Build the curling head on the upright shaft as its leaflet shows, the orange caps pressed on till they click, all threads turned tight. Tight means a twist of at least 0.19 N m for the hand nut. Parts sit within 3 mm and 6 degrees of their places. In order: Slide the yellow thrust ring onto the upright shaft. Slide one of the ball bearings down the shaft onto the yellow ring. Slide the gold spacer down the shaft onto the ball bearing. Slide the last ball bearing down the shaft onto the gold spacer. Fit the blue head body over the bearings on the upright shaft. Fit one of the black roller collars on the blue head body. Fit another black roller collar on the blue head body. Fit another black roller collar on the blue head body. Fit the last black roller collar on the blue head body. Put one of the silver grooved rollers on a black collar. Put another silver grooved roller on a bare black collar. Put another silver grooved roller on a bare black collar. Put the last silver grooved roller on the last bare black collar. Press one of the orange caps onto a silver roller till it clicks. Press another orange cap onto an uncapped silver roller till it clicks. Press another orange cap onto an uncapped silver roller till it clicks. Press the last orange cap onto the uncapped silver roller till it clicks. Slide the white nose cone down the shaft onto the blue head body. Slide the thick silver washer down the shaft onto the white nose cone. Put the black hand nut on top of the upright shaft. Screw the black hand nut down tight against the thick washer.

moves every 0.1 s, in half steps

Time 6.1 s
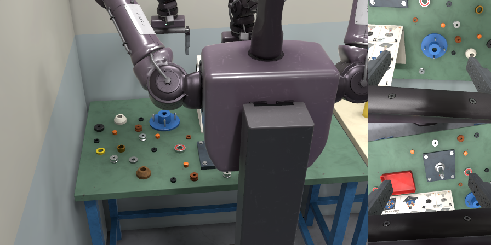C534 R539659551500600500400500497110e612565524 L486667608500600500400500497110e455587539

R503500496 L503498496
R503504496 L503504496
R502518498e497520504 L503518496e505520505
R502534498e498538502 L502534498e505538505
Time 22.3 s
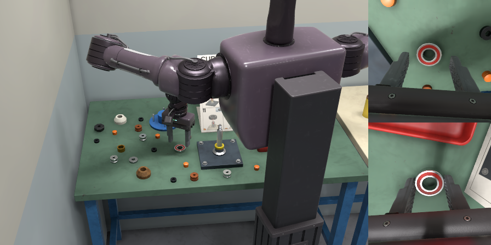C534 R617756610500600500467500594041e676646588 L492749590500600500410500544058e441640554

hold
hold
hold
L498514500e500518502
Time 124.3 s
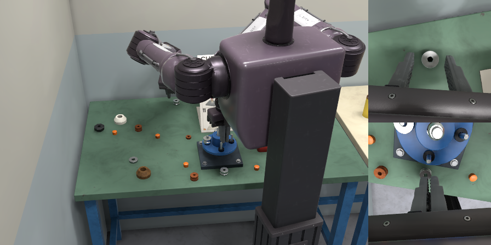C534 R531729564500600500594500535003e578631612 L488749673508591541598500481044e468648580

R502500498500500500540
R501502496500506500540
R501510492500514500540
R502516486502524500540
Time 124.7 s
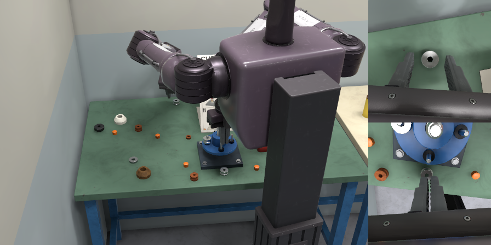C534 R531731564500600500596500528010e577632612 L488749673508591541598500481044e468648580

R503522482502530500540
R505524483500534502527
R505524483500534502500
R503524482500534500500
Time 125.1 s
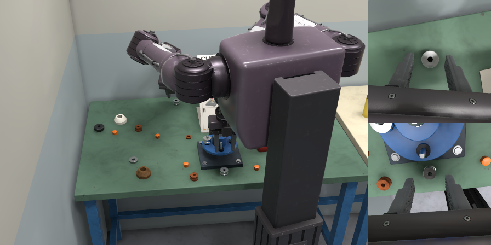C534 R531736560500600500600500502044e575638611 L488749673508591541598500481044e468648580

R503524482500534500500
R503534482500528500500
R501548482500520500500
R502552486500512500500
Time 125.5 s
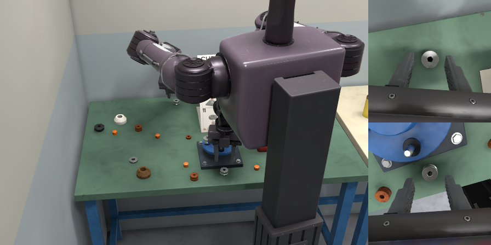C534 R531744557500600500599500484044e571645609 L488749673508591541598500481044e468648580

R503544494
R502528498
R502512498
hold
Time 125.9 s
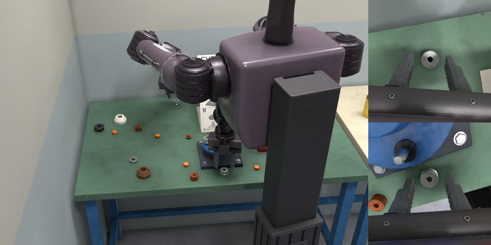C534 R531751556500600500598500482044e571650608 L488749673508591541598500481044e468648580

R502498498
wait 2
R500514498
R500528498
R500528498e506532499
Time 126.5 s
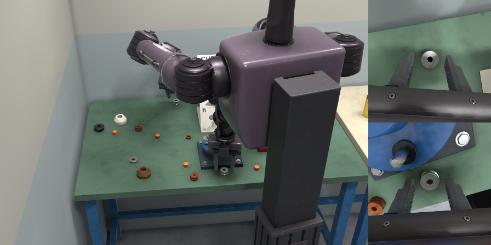C534 R531754556500600500598500482044e570651608 L488749673508591541598500481044e468648580

R503522496500502500494e512534502
R502512498e508520501
R504506499
R502502498502500502494
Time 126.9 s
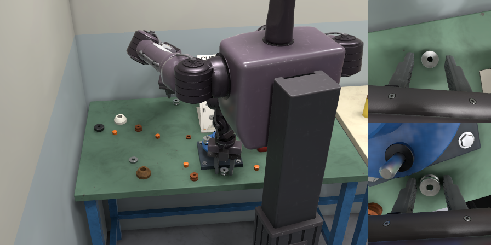C534 R531758556501600500598499481038e571656607 L488749673508591541598500481044e468648580

R502498498502500502494
R502498498500500500494
R502498498500500500494
R502500498500500500494
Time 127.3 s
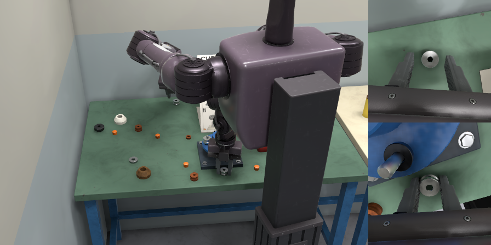C534 R531757556500600500598500481028e571656607 L488749673508591541598500481044e468648580

hold
R502500498500500500494
hold
R502494498
R502470498
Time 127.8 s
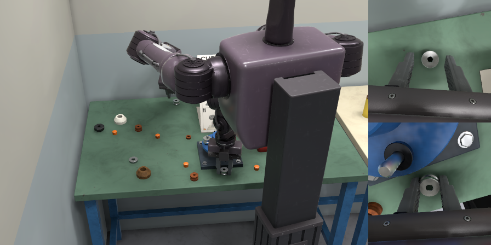C534 R531756556500600500598500481027e571656607 L488749673508591541598500481044e468648580

R502440500
R501418508e512446516
R499404520500498500500e514418516
R498404536500492500500e522394514
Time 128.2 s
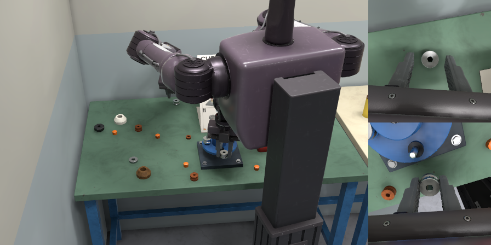C534 R530737559499600500598501483027e573644610 L488749673508591541598500481044e468648580

R498414548500488498500e534400514
R496428548500490498500e537422510
R497448542500492500500e534430503
R500478526e518458499
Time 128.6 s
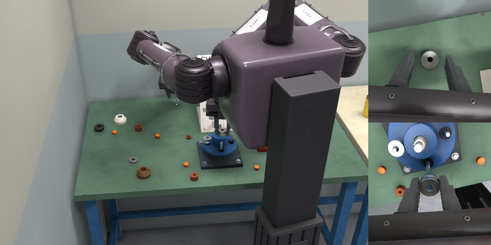C534 R529724569500600500599500490027e580625612 L488749673508591541598500481044e468648580

R502502511
R502508502
hold
hold
R502498498
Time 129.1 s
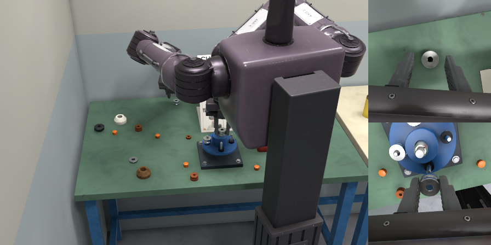C534 R529725570500600500599500490027e580624612 L488749673508591541598500481044e468648580

R502502498 L502500498
R500520498 L505512497
R500538498 L505526497
R500536498 L504528499
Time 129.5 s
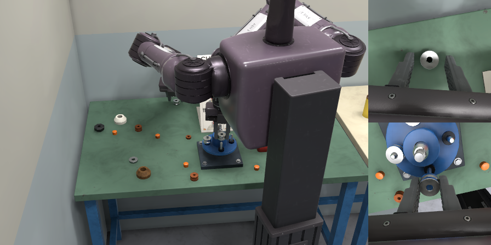C534 R529731570500600500599500490027e579627612 L488753673508591541598500481044e469650580

R500528498 L502522498500500500494
R502526498 L503510496
R502528498 L503504496
R502530498
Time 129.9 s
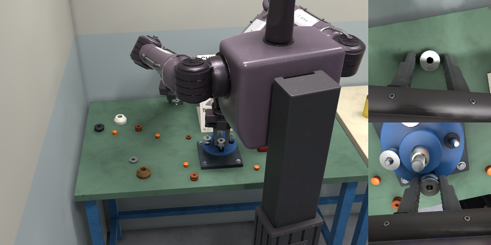C534 R529737570500600500599500490027e577631611 L488756673508591541598500481038e470652580

R504530499 L502498498500500500494
R504518499 L502498498500500500494
R502504498 L503498496500500500494
L503498496500500500494
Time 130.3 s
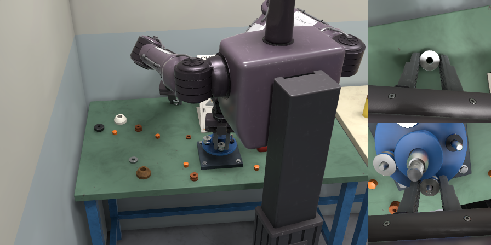C534 R529741570500600500599500490027e576634611 L489756673509591541598499481027e470652580

L502496498500500500494
L502496498
hold
R502500498500500500510 L502496498502500502494
hold
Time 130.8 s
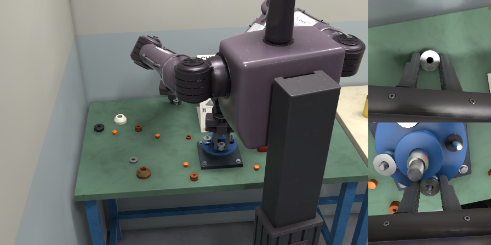C534 R529741570500600500599500490027e576634611 L489756673508591541598499481027e470652580

L503498496500500500500
L501498496
R502494498 L501494496
R502470498 L503472496
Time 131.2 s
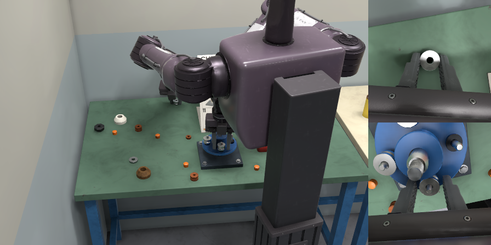C534 R529740570500600500599500490037e576633611 L488756672508591541598500481027e470652580

R504442499e518460503 L501450492
R506422499 L499448469500506500500
R512416502 L496458447500512500500
R527436510 L496468426500522500500
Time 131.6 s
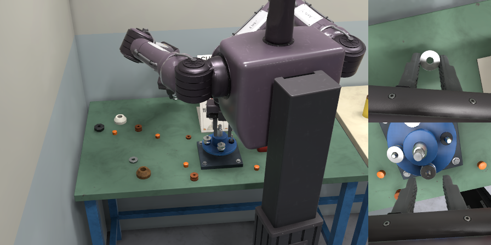C534 R530725571500600500599500490037e581624612 L488746666510591541597500477027e461644576

R545464519 L498474411500532500500
R568492529 L509474406498536500500e438480442
R587512538 L521474406498536500500e450482445
R595520542 L539472411500536500500
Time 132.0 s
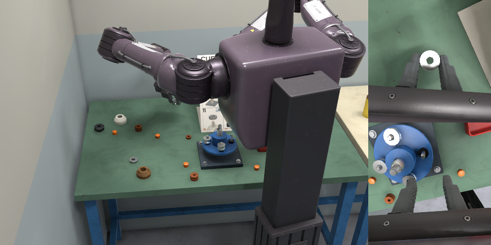C534 R544722577500600500599500490037e597621617 L489740646520591537588500453027e448637562

R597522542 L554470417500538500500e473486463
R595522540e604504507 L561472421498538500500e478498470
R593520541e606502497 L563472423498536500500
R593520541e613508490 L563470423498536500500
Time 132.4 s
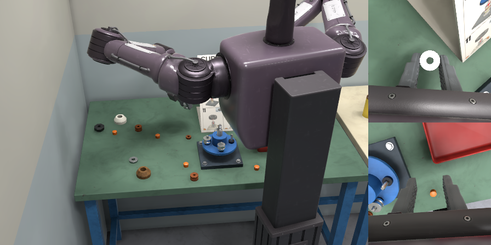C534 R565727587500600500599500490037e621622618 L501734629529591531572500430027e442634554

R593522541e617516480 L563472423498536500500
R591520541e622534469 L563472423500536500500
R583518536e618548460 L563472421500536500500
R567516527e593544460 L563470423500536500500
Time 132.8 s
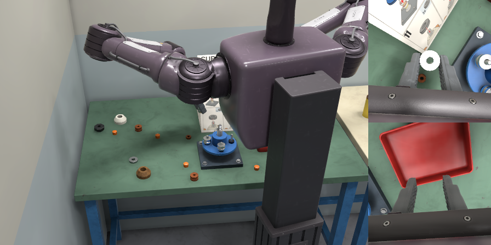C534 R582731595500600500599500490037e648629612 L514729614536591522553500415027e441630551

R545510519e560526469 L561470423498536500500
R523504510 L559472422498536500500
L559472424500536498500
L556472426500534498500
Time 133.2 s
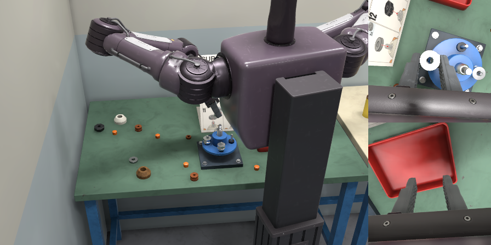C534 R591733599500600500599500490037e657632607 L528722597540591512527500404027e442626553

L554474430498532500500
L543488444500522500500
L531504460500508500500
L516520478
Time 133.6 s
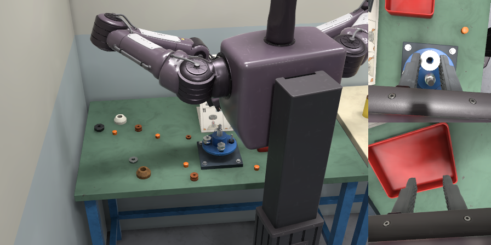C534 R591733599500600500599500490037e656632607 L539719583542591503507500400027e446625557

L503530492
L501522496
hold
L498500498
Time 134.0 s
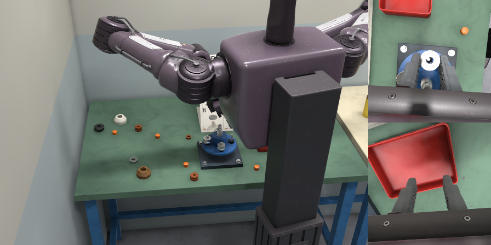C534 R590733599500600500599500490037e656632607 L539724582542591503508500400027e446628559

hold
hold
hold
R498498498 L498500500
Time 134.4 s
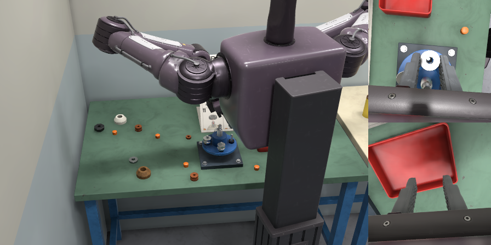C534 R590733599500600500599500490037e656632607 L539724582542591503508500400027e446628559

R496498497 L496500499
hold
hold
hold
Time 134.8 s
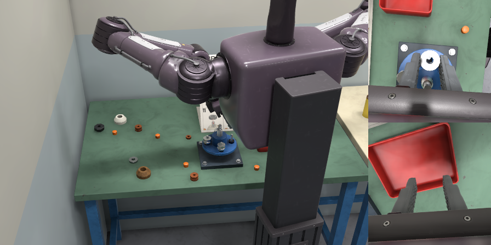C534 R590733599500600500599500490037e656632607 L539724582542591503508500400027e446628558

L501520496e507506509
L503540496
L502538498
L500530498
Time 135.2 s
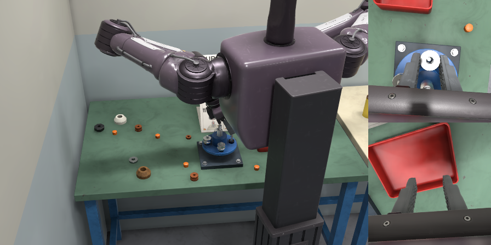C534 R590733599500600500599500490037e656632607 L539731582542591503508500400027e447631561

L500528498
L501528496
L500530498
L500530498
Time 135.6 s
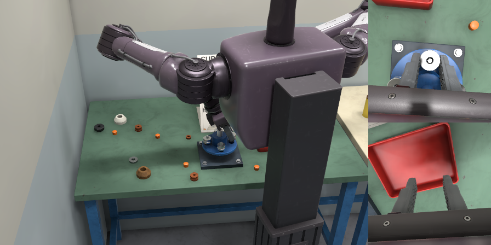C534 R590733599500600500599500490037e656632607 L539738582542591503508500400027e448636563

L500518498
L500504498
hold
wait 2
R500500498500510500500 L500498498500502500510
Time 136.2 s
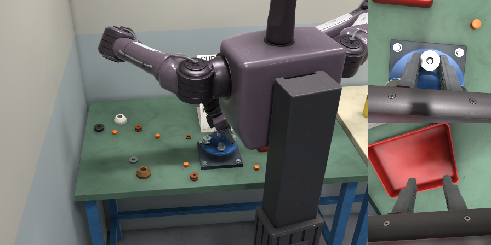C534 R590733599500600500599500490037e656632607 L539740582542591503508500400027e448637564

R500500498500520500500 L500494498
R500498498500528500500 L500470498
R500498498500534500500 L500442498
R500498498500536500500 L496422499e491450478
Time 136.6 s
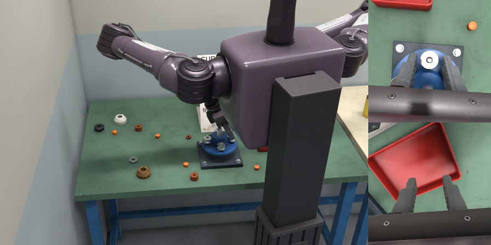C534 R590733599500600500595500469037e656633607 L540733582542591503507500400037e447633562

R500500498500536500500 L489416502500498500497e485444467
R498500498500536500500 L474430510499498504500
R498498498500536500500 L452454519497496508500
R500498498500534500500 L428482529496494510500
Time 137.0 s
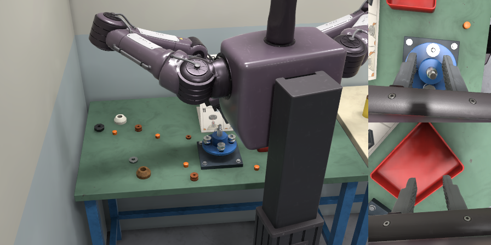C534 R590733599500600500585500447037e657634607 L535719584540592503508500400037e444623554

R500500498500532500500 L411506536498492514500
R498498498500524500500e498496502 L407526538497490516500
R498498498500516500500 L409540536497490518500
R500500498502508500500 L413548535497490518500
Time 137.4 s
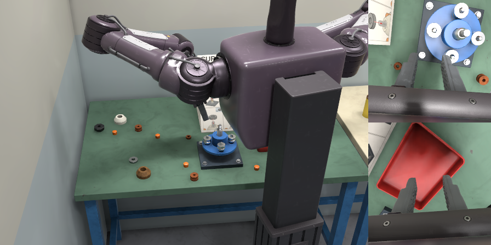C534 R590733599500600500571500429037e657634607 L513723593529596503516499401034e441623549

L417552535497490518500e496530510
L416554533497490518500
R500498498 L416552533497490516500e500534512
L416552533497490516500e502532514
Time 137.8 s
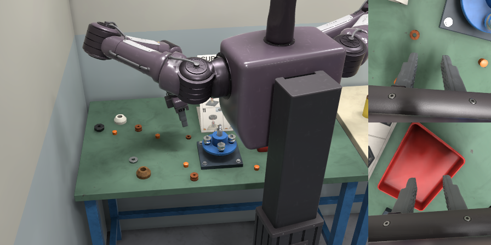C534 R590733599500600500570501428037e657634607 L494735602516599502524498403034e440630551

L416552533497490518500e510528524
L418550533497492518500e510534524
L424546530497492516500e507534519
L442536523498492512500
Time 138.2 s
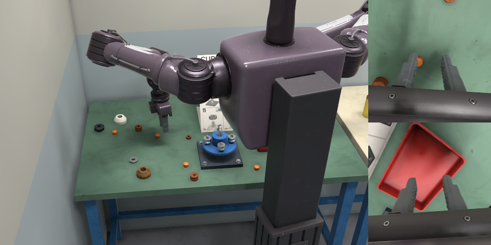C534 R590733599500600500570501428037e657634607 L476747609504600500531499405034e442637555

L461524514501496508500
L481510505501498504500
hold
L500498498
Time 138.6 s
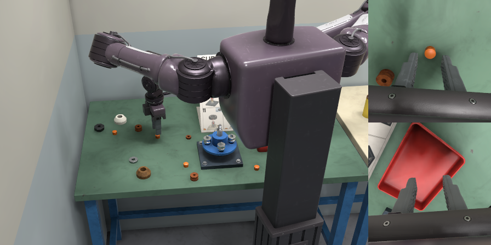C534 R590733599500600500570501429037e657634607 L470750611500600500533500406034e443639556

hold
L500502498
L502514498
L504526499
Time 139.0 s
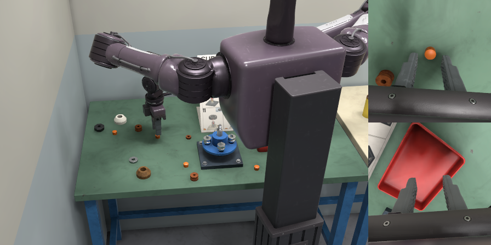C534 R590733599500600500570501429037e657634607 L470751611500600500533500406034e443639557

L502526498
L500520498500500500466
L503512496
L502504498
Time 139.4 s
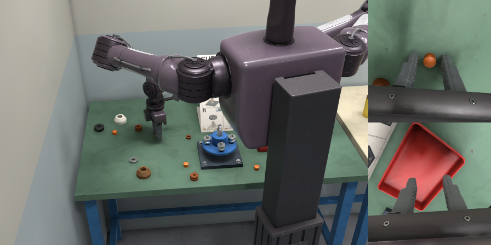C534 R590733599500600500570501429037e657634607 L471756611500600499533499406034e444642558

L500500498
hold
hold
hold
hold
